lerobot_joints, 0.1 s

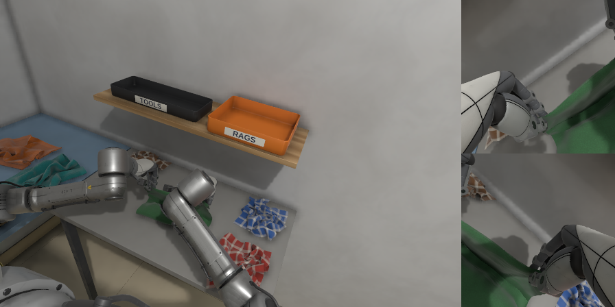R joints 34 30 -48 112 12 -79 53, 641 -92 100, 12 2 -99, 97 19 12, 0, tips 18 45 133, 24 59 135, 6 56 134, -11 54 131. L joints 30 26 -47 113 3 -88 60, 623 106 89, 12 1 -99, -99 -2 -12, 0, tips 18 -45 134, 25 -59 136, 7 -57 135, -11 -52 132. Torso joints 761. Base. Camera 62 -352 752, 78 25 -57, 38 -91 13
{"right_j1.pos": 34.4, "right_j2.pos": 30.4, "right_j3.pos": -48.3, "right_j4.pos": 112.2, "right_j5.pos": 12.2, "right_j6.pos": -79.1, "right_j7.pos": 53.5, "right_grip.pos": 0, "right_thumb_x.pos": 17.6, "right_thumb_y.pos": 44.5, "right_thumb_z.pos": 133.1, "right_index_x.pos": 24.2, "right_index_y.pos": 58.6, "right_index_z.pos": 135.1, "right_middle_x.pos": 6.2, "right_middle_y.pos": 56.4, "right_middle_z.pos": 134.0, "right_ring_x.pos": -11.5, "right_ring_y.pos": 53.6, "right_ring_z.pos": 131.4, "left_j1.pos": 30.4, "left_j2.pos": 26.2, "left_j3.pos": -47.3, "left_j4.pos": 112.9, "left_j5.pos": 2.8, "left_j6.pos": -87.9, "left_j7.pos": 60.2, "left_grip.pos": 0, "left_thumb_x.pos": 17.7, "left_thumb_y.pos": -45.3, "left_thumb_z.pos": 133.5, "left_index_x.pos": 24.8, "left_index_y.pos": -59.0, "left_index_z.pos": 136.3, "left_middle_x.pos": 6.6, "left_middle_y.pos": -57.0, "left_middle_z.pos": 135.3, "left_ring_x.pos": -11.4, "left_ring_y.pos": -52.0, "left_ring_z.pos": 131.7, "t1.pos": 761.1, "forward.pos": 0.0, "left.pos": 0.0, "turn_left.pos": 0.0}

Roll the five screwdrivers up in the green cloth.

{"right_j1.pos": 31.6, "right_j2.pos": 31.3, "right_j3.pos": -48.8, "right_j4.pos": 116.2, "right_j5.pos": 10.0, "right_j6.pos": -80.4, "right_j7.pos": 54.2, "right_grip.pos": 0, "right_thumb_x.pos": 18.6, "right_thumb_y.pos": 60.7, "right_thumb_z.pos": 126.7, "right_index_x.pos": 22.3, "right_index_y.pos": 47.4, "right_index_z.pos": 130.6, "right_middle_x.pos": 6.0, "right_middle_y.pos": 52.6, "right_middle_z.pos": 132.0, "right_ring_x.pos": -11.5, "right_ring_y.pos": 53.5, "right_ring_z.pos": 131.4, "left_j1.pos": 28.3, "left_j2.pos": 26.3, "left_j3.pos": -48.4, "left_j4.pos": 115.8, "left_j5.pos": 0.3, "left_j6.pos": -88.6, "left_j7.pos": 60.5, "left_grip.pos": 0, "left_thumb_x.pos": 19.7, "left_thumb_y.pos": -63.8, "left_thumb_z.pos": 125.4, "left_index_x.pos": 22.0, "left_index_y.pos": -44.6, "left_index_z.pos": 130.6, "left_middle_x.pos": 5.9, "left_middle_y.pos": -50.6, "left_middle_z.pos": 132.3, "left_ring_x.pos": -11.4, "left_ring_y.pos": -51.1, "left_ring_z.pos": 131.7, "t1.pos": 761.1, "forward.pos": 0.0, "left.pos": 0.0, "turn_left.pos": 0.0}
